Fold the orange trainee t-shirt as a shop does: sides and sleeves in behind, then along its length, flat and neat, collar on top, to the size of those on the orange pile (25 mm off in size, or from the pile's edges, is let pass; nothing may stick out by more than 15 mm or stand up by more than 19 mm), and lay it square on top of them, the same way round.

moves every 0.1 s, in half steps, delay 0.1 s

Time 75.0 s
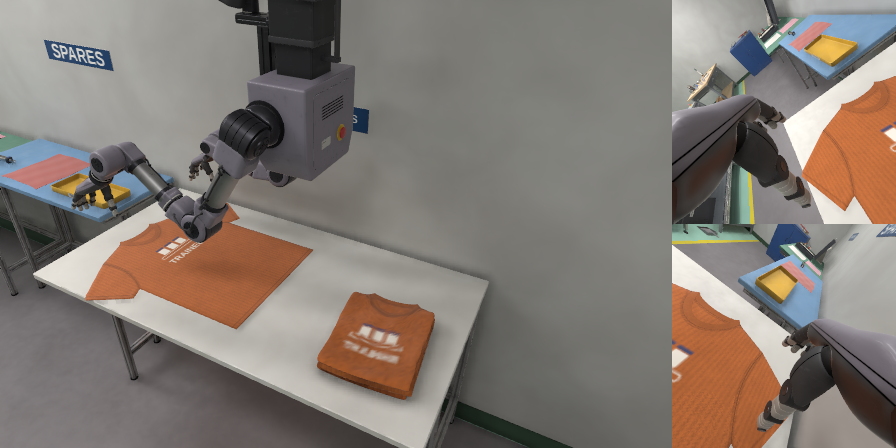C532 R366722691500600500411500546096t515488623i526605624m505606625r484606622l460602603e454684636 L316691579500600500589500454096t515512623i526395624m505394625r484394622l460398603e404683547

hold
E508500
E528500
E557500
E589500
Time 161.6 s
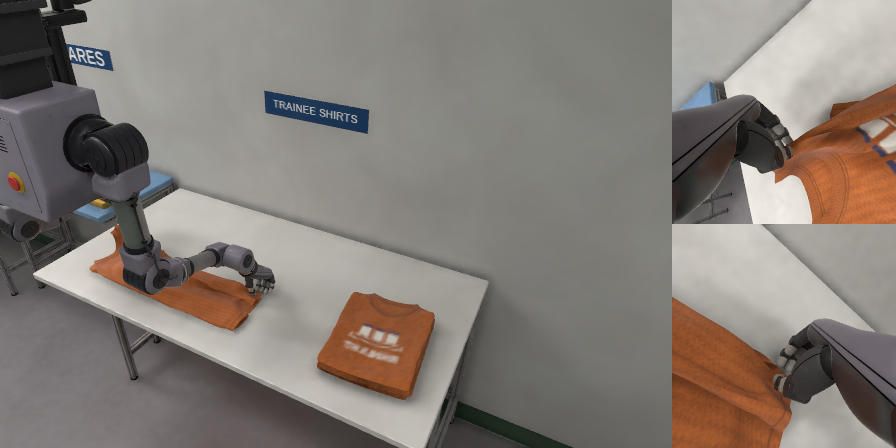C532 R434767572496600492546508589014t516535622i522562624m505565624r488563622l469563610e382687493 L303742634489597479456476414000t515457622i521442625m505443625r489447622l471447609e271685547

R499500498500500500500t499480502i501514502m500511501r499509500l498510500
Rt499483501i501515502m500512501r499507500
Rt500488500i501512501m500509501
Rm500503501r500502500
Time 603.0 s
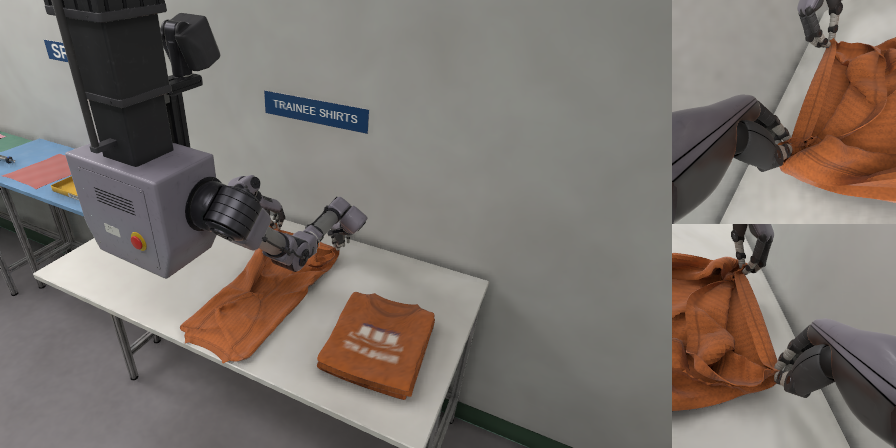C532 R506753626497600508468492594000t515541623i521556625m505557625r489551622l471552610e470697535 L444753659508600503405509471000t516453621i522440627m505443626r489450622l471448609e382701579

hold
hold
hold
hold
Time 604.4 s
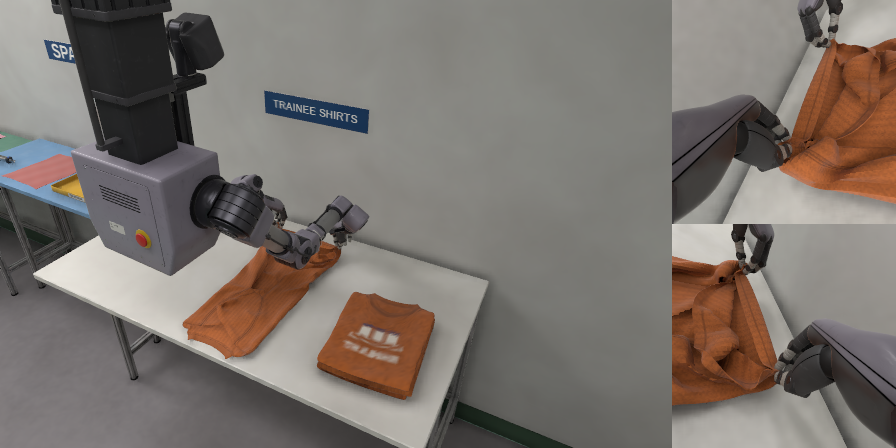C532 R505756625497600508468492594000t515541623i521556625m505557625r489551622l471552610e470700535 L443756658508600503405508471000t516453621i522440627m505443626r489450622l471448609e383703580

R500536500e500538500 L500536500e500538500
R500524500e500526500 L500524500e500526500
hold
hold
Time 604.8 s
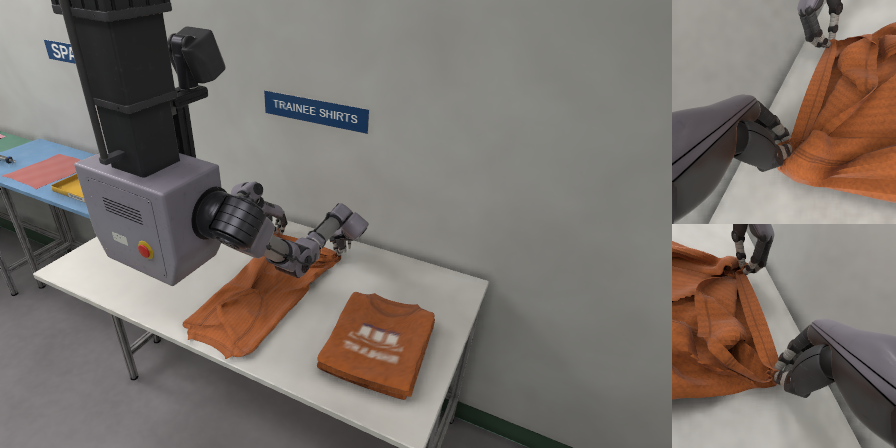C532 R505762625497600507468492594000t515541623i521556625m505557625r489551622l471552610e470705535 L443762658508600503405508471000t516453621i522440627m505443626r489450622l471448609e383709579

hold
hold
hold
R505504509 L502504508
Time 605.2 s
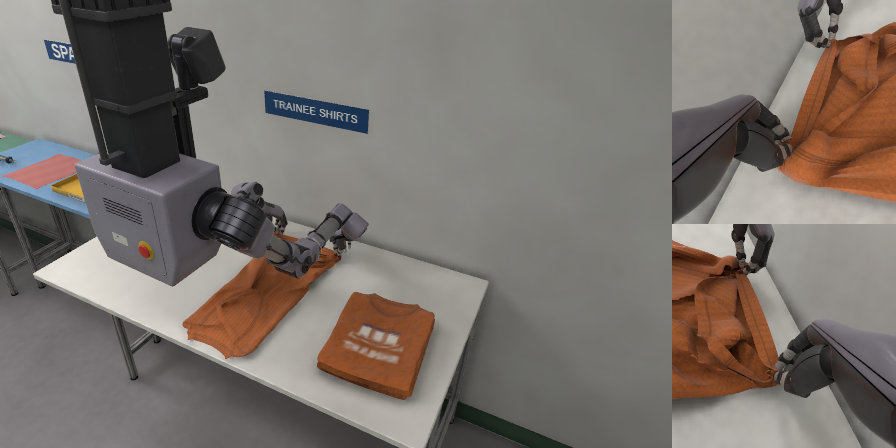C532 R505762625497600507468492594000t515541623i521556625m505557625r489551622l471552610e470705535 L443762658508600502405508471000t516453621i522440627m505443626r489450622l471448609e383709579

R510506517 L504506516
R512506521500502500500 L507506521500498500500
R512506521500506500500 L509508520500496500500
R509508516500508500500 L509508516500494500500
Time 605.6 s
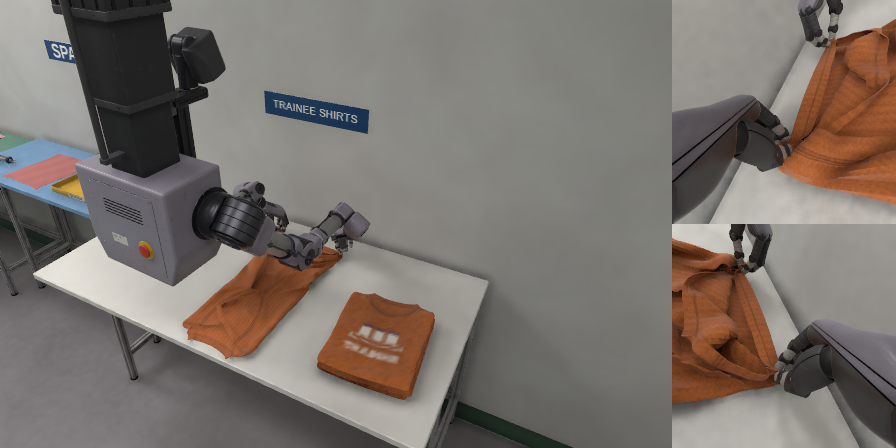C532 R507764629497600507470492595000t515541623i521556625m505557625r489551622l471552610e473700539 L445764662508600502405508469000t516453621i522440627m505443626r489450622l471448609e384705584

R506506515500508500500 L507504517500492500500
R505504513502510499500t502519492i499489496m500493498r500502500l500502500 L505502513502490499500t502487494i499516494m500507497r500498500l500498500
R506502510504512500500t501505498i500496498m500498499r500505500l499504500 L504502511502486496500t500499500i499508497m500503498r500495500l499496500
R504502507505512501500t500492501i500505500m500504500r499510500l498510500 L503504505501486495500t499513503i500499499m500497500r499493500l499494500
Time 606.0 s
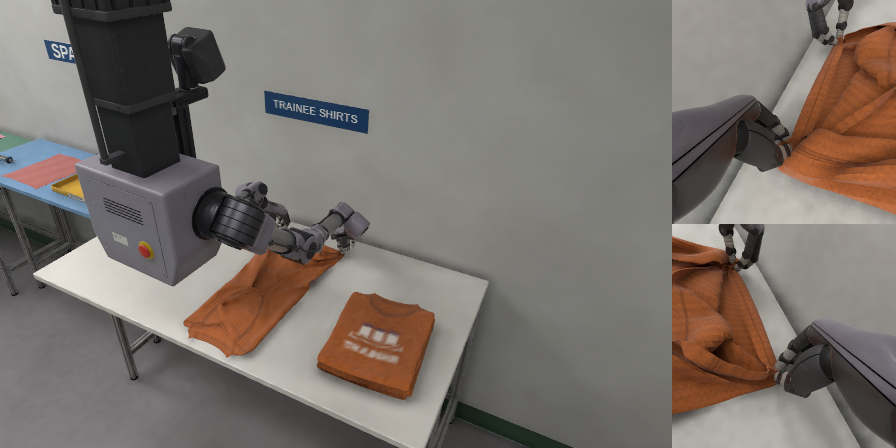C532 R509764632498600509477491597000t515541623i521555625m505557625r489553622l471553609e473698541 L446764665509600503408510462000t516454621i522441626m505442626r489448622l471446609e385704585

R503504505505512501500t500495501i500502500m500501500r500505500l499505500 L503504505501488495500t499511503i500502499m500500499l499495500
R505502509507514501500t500491502i501506501m500504501r499506500l499505500 L505502509503486494500t499514503i500498499m500497500r499493500l499494500
R506500510507514501500t500495501i500503501l499503500 L506500510505486493500i500499500m500499500r500497500l499497500
R507500512507512501500t500494500i501506500m500505500r499506500l499506500 L507500512505488493500t500510501i500496500m500496500r500495500l499495500
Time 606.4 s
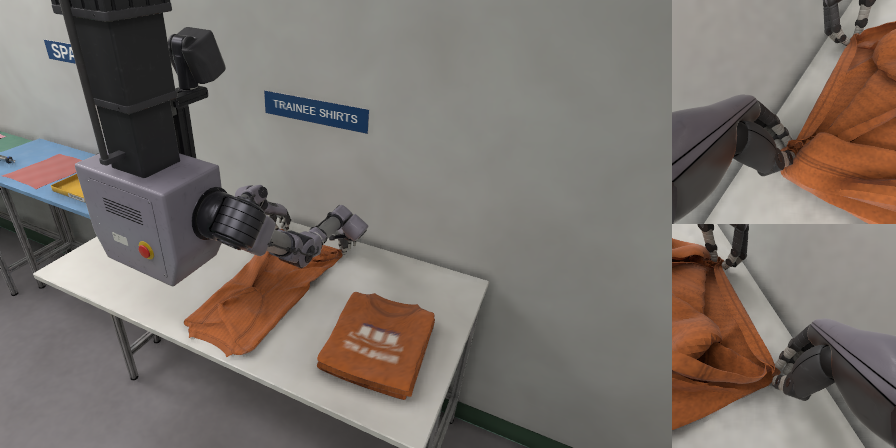C532 R510765633498599514487486598013t515533625i522561626m505560626r488560622l469561610e472700540 L447765666513599506413515453012t515468625i522441625m505440625r488440622l469440609e385705583

R507498517509512500500t500493500i501507500m500507500r499508500l499507500 L507498517505488493500t500512500i501493500m500493500r499493500l499493500
R508494518510514501500t500492500i501508500m500508500r499508500l498507500 L508496518505486493500t500514499i501491500m500491500r499491500l498493500
R509492516510514501500l499505500 L507494517505488493500l499493500
R508484514 L508484514504492495500t500506499
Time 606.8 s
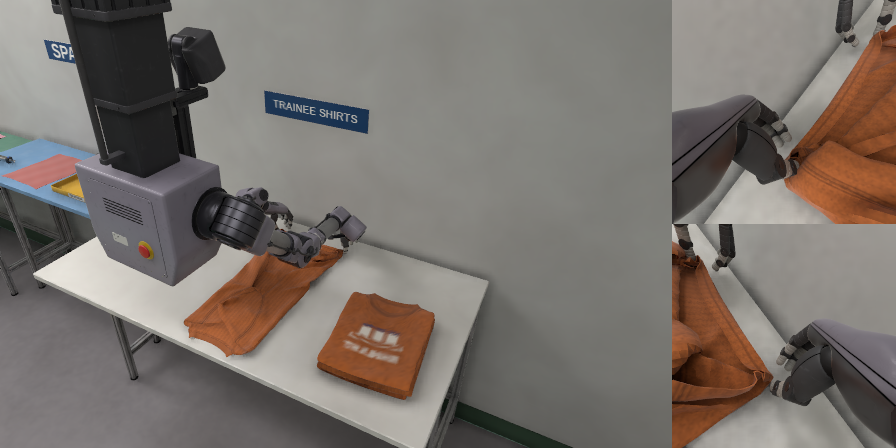C532 R512764637499598521497479598029t515525624i522569626m505569626r487569622l467569610e472700540 L449764670518598511419521446035t515482624i522432625m505432625r487432622l468432609e386705583

R505472509t499500500i500499500m500499500r500499500 L503472510t500500499i500498500m500498500r500498500l499497500
R506456494499500498500t500498500i500502500m500502500r500502500l499503500 L492456502499500503500t500496500i500498500m500498500r500497500l499497500
R505450476496500500500t500499500i500501500m500501500r500501500l500501500 L478448490496500505500t500497500i500496500m500496500r500496500l499496500
R500448463491500500500t500496500i500504500m500505500r500505500l499504500 L468446477495500507500t500499501i500496500m500496500r500496500l499496500
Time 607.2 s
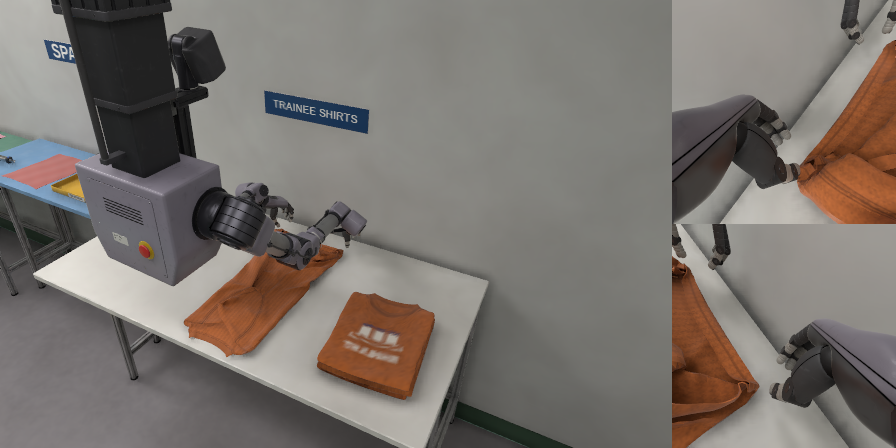C532 R513755636499598520497480598032t515524624i523570626m505570626r487570622l467571610e470703538 L447755671517598511419520445036t515480624i523429625m505429625r487428622l467428609e385707581

R498446455488500500500t500499500i500501500m500501500r500501500l500501500 L465446471494500510500
R497450454484500500500t500496500i500503500m500503500r500503500l499503500 L466452469491500512500t500503500i500496500m500496500r500496500l499497500
R496464456481500499500t500495500i500504500m500504500r500504500l499504500 L470464471489500513500t500502500
R497480474 L481478483492500509500
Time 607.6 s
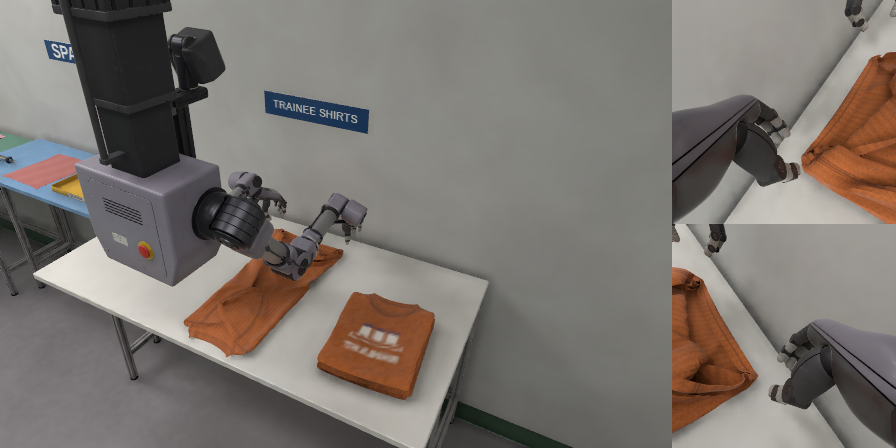C532 R512745626500600510498490599039t515520624i523573626m505574626r487574622l466574610e467707533 L440745664509599506418511444043t515482624i523424625m505424625r487424622l466424609e383710576

Ri500503500
hold
hold
B499499500
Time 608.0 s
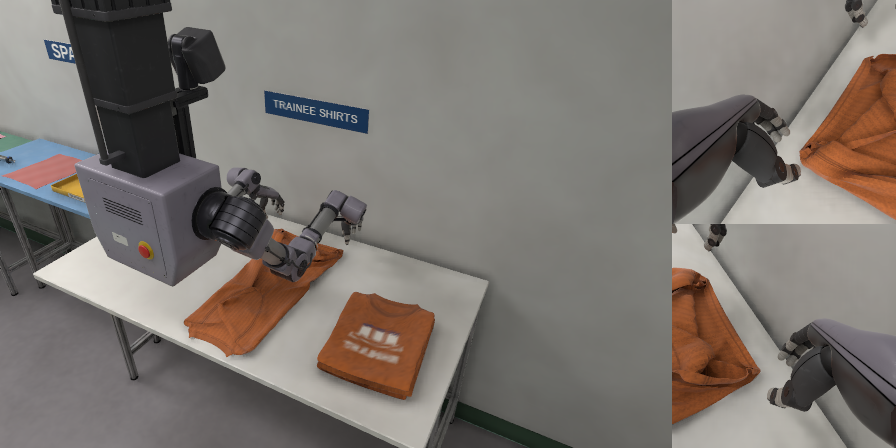C532 R512744625500600508497492600044t515517624i523576626m505576626r487577622l466577610e467707533 L439744663507600504418508444044t515483624i523424625m505423625r487423622l466423609e384710577

B495491504
R501500497 B489479509
B483467514
B481463515
